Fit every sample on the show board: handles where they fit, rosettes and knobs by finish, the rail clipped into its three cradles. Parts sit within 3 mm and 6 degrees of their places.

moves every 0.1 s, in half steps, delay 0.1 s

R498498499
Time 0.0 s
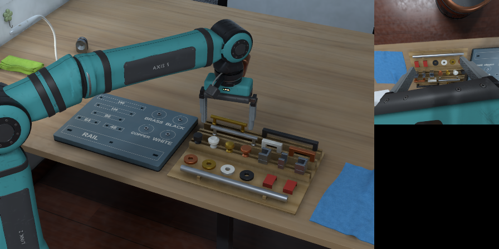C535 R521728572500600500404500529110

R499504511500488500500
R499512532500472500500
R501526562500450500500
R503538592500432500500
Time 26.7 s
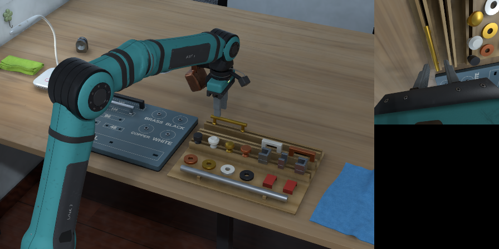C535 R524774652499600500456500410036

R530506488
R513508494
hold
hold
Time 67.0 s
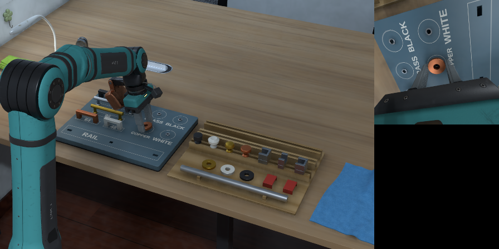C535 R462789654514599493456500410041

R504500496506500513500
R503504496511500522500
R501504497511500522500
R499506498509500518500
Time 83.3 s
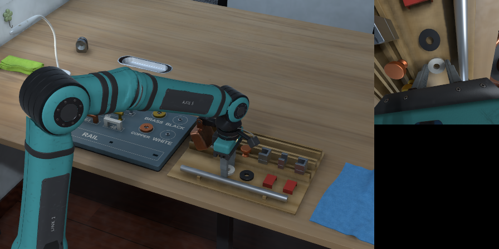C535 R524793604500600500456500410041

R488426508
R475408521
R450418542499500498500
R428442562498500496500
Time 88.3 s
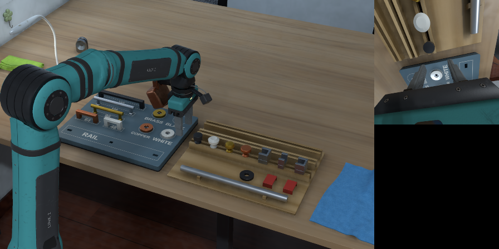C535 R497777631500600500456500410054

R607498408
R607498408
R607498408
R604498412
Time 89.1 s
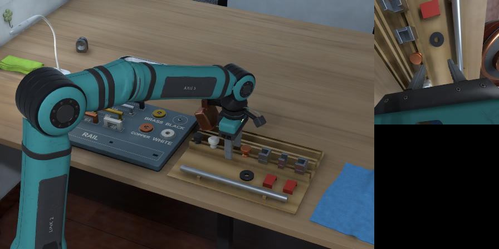C535 R531777603500600500456500410054

R546522458
R531526472
R515524486
R505516493
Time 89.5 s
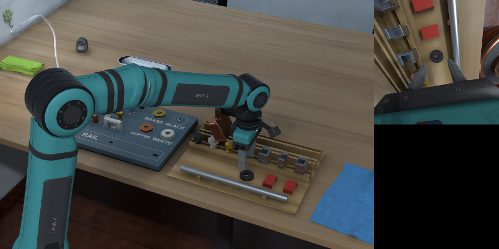C535 R538781598500600500456500410054

hold
hold
hold
R497512499
R497528499
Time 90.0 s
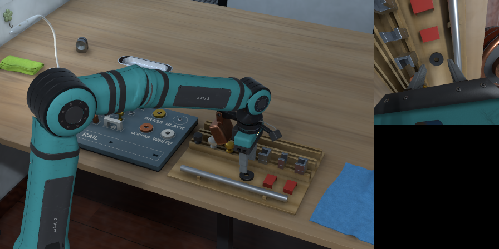C535 R538783597500600500456500410054

R498542501
R498546501
R497538499
R497528499
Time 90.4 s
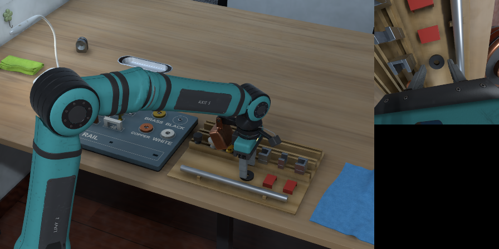C535 R538790598500600500456500410054

R499516498
hold
hold
R497498499
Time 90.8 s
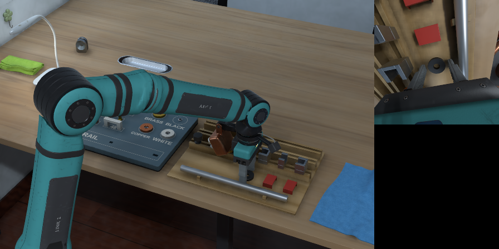C535 R538793598500600500456500410054

R497498499500500500460
R497498499500500500460
R497496499500500500460
R499496498500500500490
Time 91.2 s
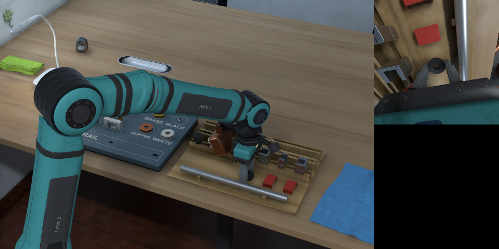C535 R538793598500600500456500410041

R499486498500500500490
R499466498500500500490
R495434503
R491404509
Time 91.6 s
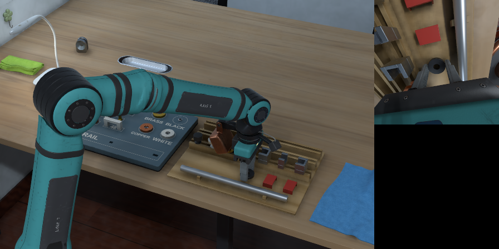C535 R538789598500600500456500410041

R476398527
R456414557499500498500
R436444584498500496500
R423470602497500495500
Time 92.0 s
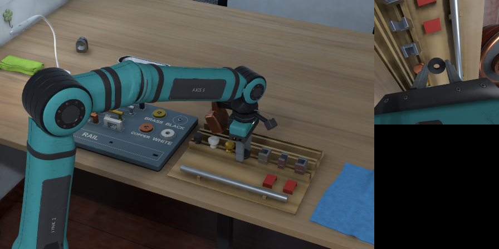C535 R530774608501600499456500410041

R419488608497500495500
R418494609499500494500
R418496609499500494500
R418496609499500494500
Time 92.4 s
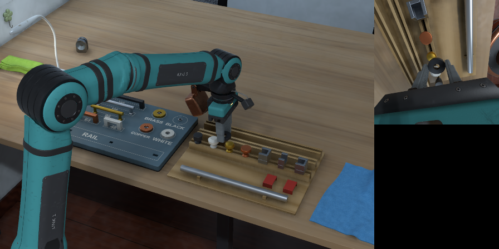C535 R519773624505600497456500410041

R418498609499500494500
R418498609496500493500
R420498609496500493500
R420498609496500493500
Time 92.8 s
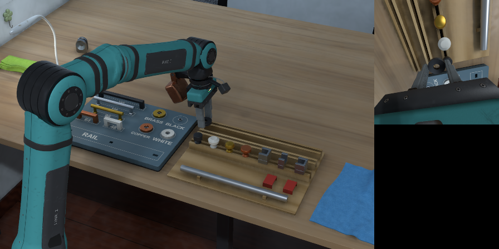C535 R505773642509599495456500410041

R422502605499500494500
R426506599499500494500
R435522586
R450538567498498496500
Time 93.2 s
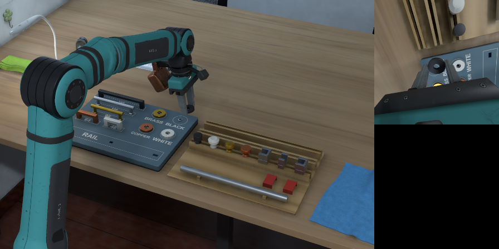C535 R493774660513599494456500410041

R466548544
R480552523499500498500
R490544507
R496534502
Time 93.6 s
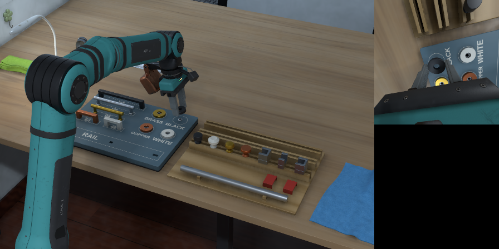C535 R489783665514599493456500410041

R499520498
hold
hold
hold
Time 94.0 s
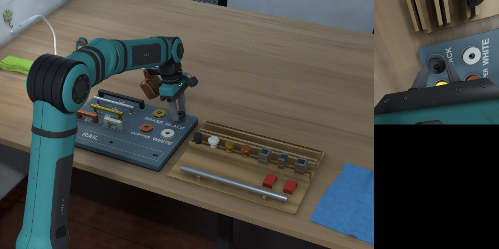C535 R489786665514599493456500410041

hold
R497506499
R500512500
R500514500
R502510499
R503504496
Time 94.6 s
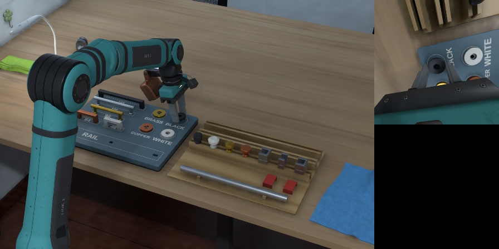C535 R489788665514599493456500410041

R505502496501500502500
R503500496505500511500
R499502498512500521500
R497504499513500522500
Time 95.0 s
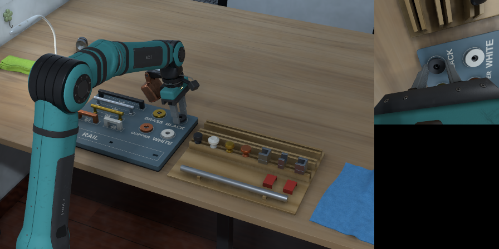C535 R489789665511599494456500410041

R497504499511500519500
hold
R498500501503500505500
hold
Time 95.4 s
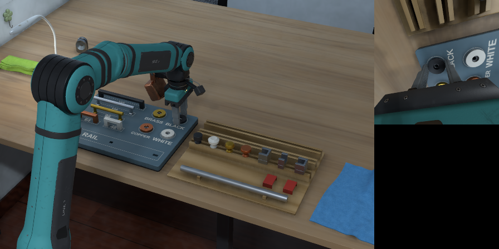C535 R489790665501600500456500410041

hold
hold
R497500499500500500513
hold
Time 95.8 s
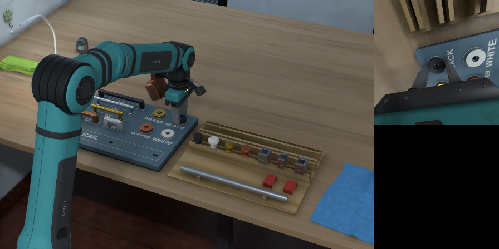C535 R489790665500600500456500410042

hold
hold
R499488498
R499468498
R503442487
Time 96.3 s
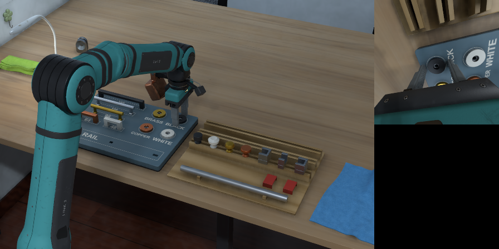C535 R489789665500600500456500410054

R510420471
R523420442500500500490
R534440414
R541466397
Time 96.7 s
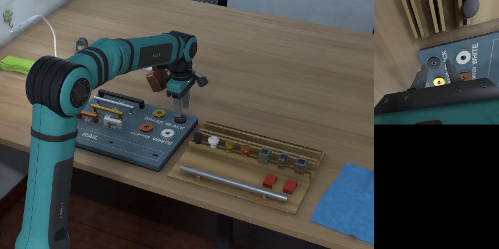C535 R493777658500600500456500410044

R543486392
R540494400
R535498412
R526498427
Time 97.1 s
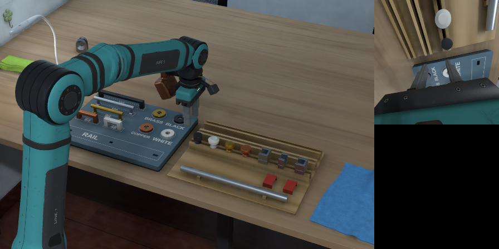C535 R500775641500600500456500410044

R522502440
R515504457
R509508473
R503508487
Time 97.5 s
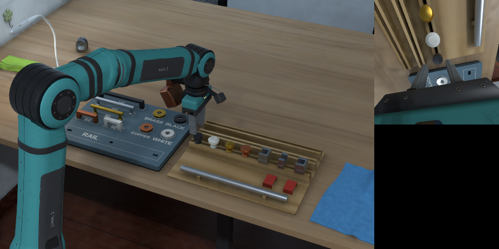C535 R503776632500600500456500410044

hold
hold
hold
hold
R497508499
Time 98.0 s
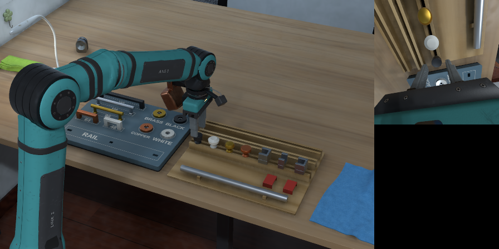C535 R503777632500600500456500410044

R497522499
R497532499
R499536498
R499528498
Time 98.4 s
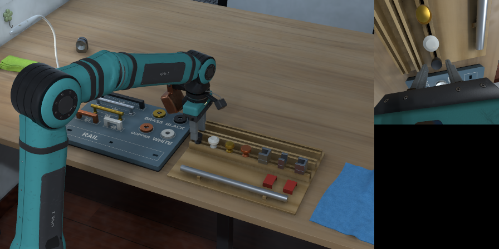C535 R503782632500600500456500410044

R499520498
R497510499
R497506499
hold
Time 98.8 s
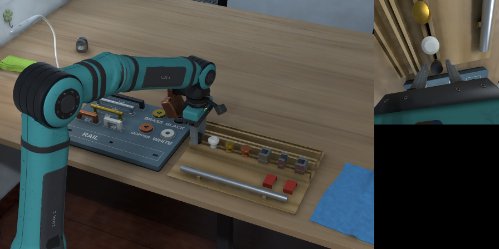C535 R503785632500600500456500410044

hold
R499498498500500500460
R499496498500500500460
R497496499500500500466
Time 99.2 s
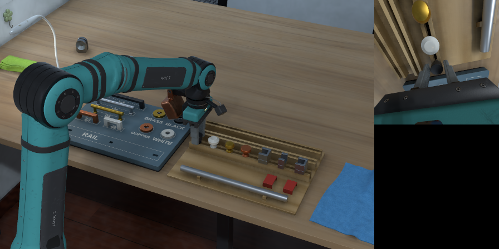C535 R503785632500600500456500410027

R497496499
R497494499
R497474499
R497448499
R496412502
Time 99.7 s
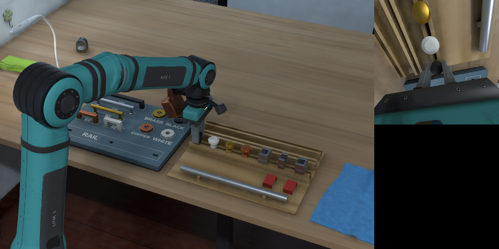C535 R503782632500600500456500410026

R494388510
R480390541
R466412577
R453448608
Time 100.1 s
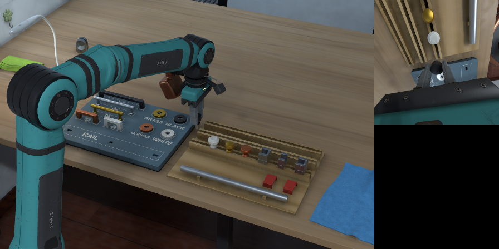C535 R501765638500600500456500410026

R446476622
R446502622
R450520611
R461544584
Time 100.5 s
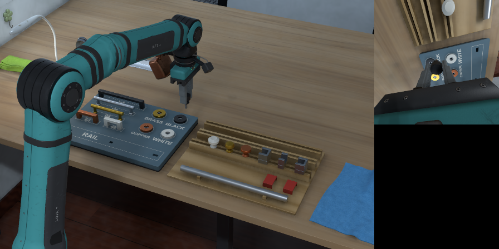C535 R492763658500600499456499410026

R474560555
R486564527
R493560512
R497544504
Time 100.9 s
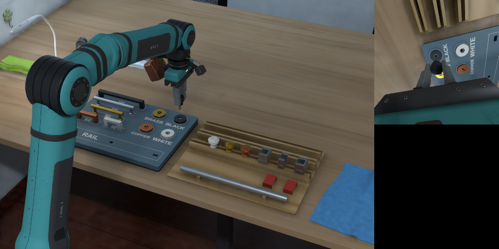C535 R489775665500600500456500410026

R497530499
hold
R499504498
hold
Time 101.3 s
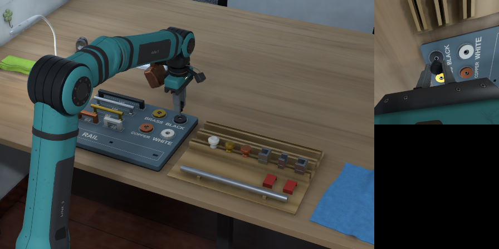C535 R489778665500600500456500410026

R499498498
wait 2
R499504498
R499512498
R499518498
R499518498
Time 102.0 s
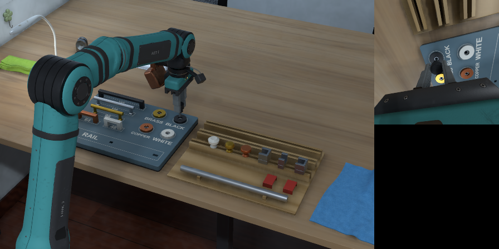C535 R489780665500600500456500410026

R499520498
R497522499
R497524499
R497524499
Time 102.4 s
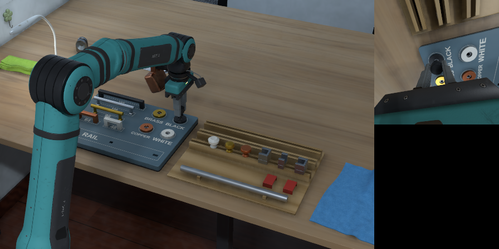C535 R489784665500600500456500410026

hold
R499506498
R499504498
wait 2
R499504498499500498513
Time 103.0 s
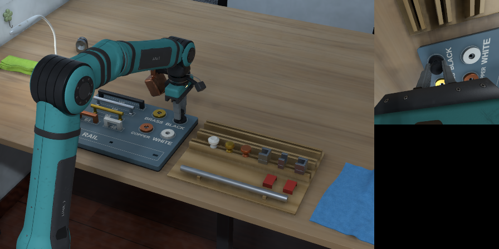C535 R489786665500600500456500410026

hold
hold
hold
R499484498
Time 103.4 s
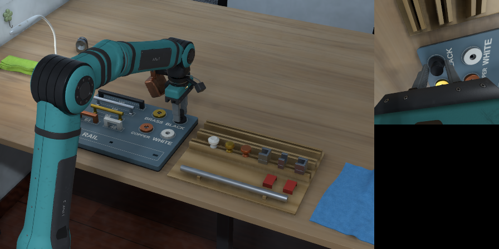C535 R489786665500600500456500410039

R497466499
R505440491
R514418475
R533418448500500500511
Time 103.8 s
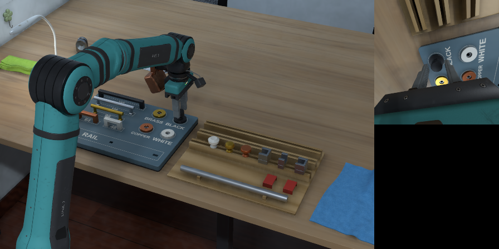C535 R490779664501600500456500410039

R548438421
R562462400
R569482391500500500500
R569492391
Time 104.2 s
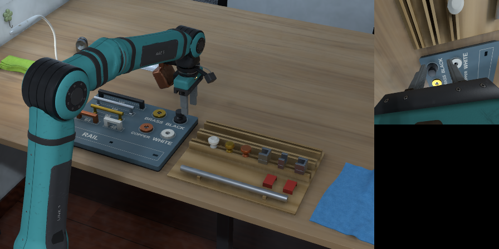C535 R500771649500600500456500410050

R565498397
R557502407
R550504420
R541510433
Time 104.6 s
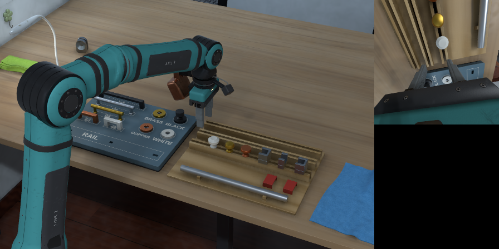C535 R511772632500600500456500410050

R531516449
R521520465
R508520480
R502514490500500500500
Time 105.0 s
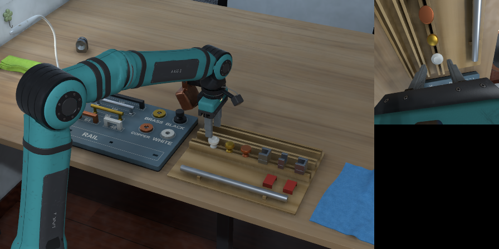C535 R515775627500600500456500410050

hold
hold
hold
R498510501
R498522501
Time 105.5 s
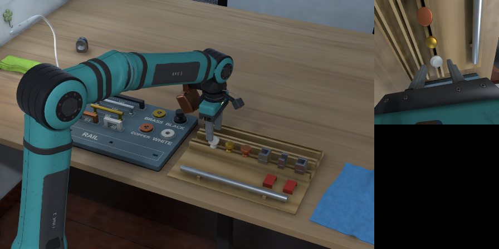C535 R515776626500600500456500410050

R497532499
R499534498
R499528498
R499520498
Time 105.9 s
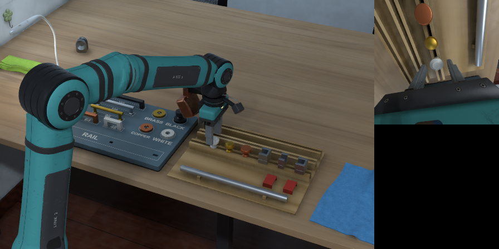C535 R515781626500600500456500410050

R497512499
hold
hold
hold
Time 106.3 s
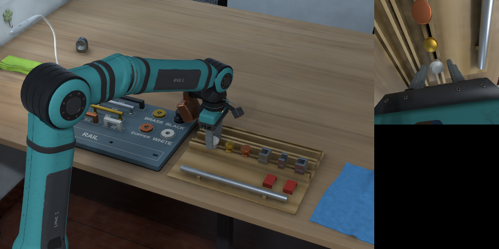C535 R515784626500600500456500410050

R497498499500500500460
R497498499500500500460
R497498499500500500460
R499498498500500500467
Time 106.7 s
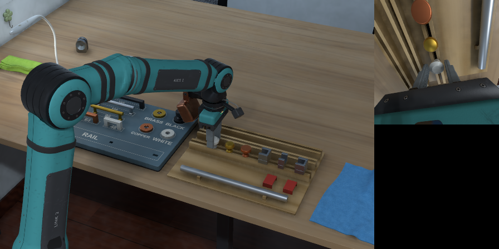C535 R515784626500600500456500410032

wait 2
R497486499
R497468499
R497438499
R496408500
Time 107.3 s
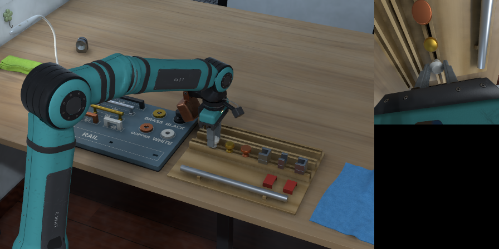C535 R515781626500600500456500410032

R480394510
R451400524
R424426540
R400456551
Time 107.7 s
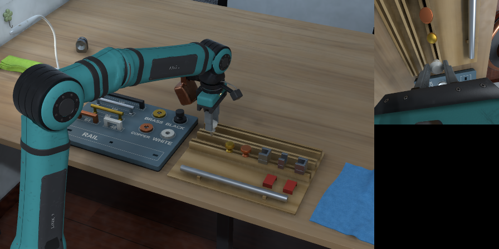C535 R511766629500600500456500410032

R389480556
R384494559
R390506558
R401520553
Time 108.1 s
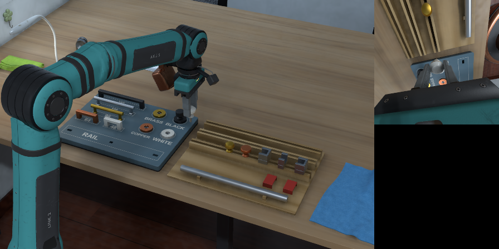C535 R493762638500600499456500410032

R422538540
R446552526
R469558513
R487554504
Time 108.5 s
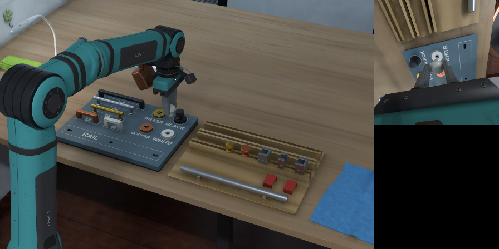C535 R480769645500600500456500410032

R494544501
R497532499
R499518498
R499508498
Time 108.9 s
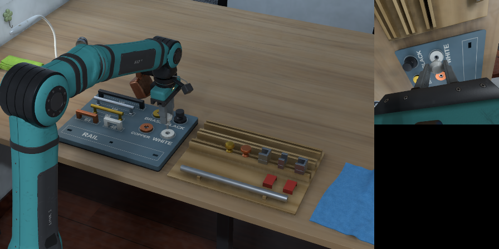C535 R479776645500600500456500410032

hold
hold
hold
R499504498
R499512498
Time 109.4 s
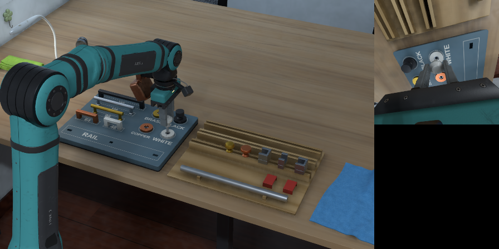C535 R479777645500600500456500410032

R499518498
R500518500
R500518500
R499520498
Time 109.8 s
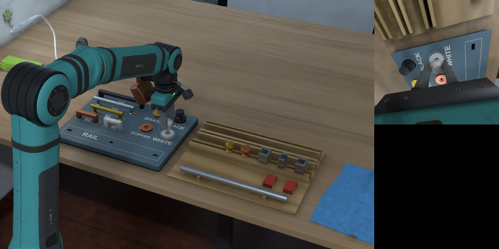C535 R480781646500600500456500410032

R497524499
R497524499
R497516499
R499508498
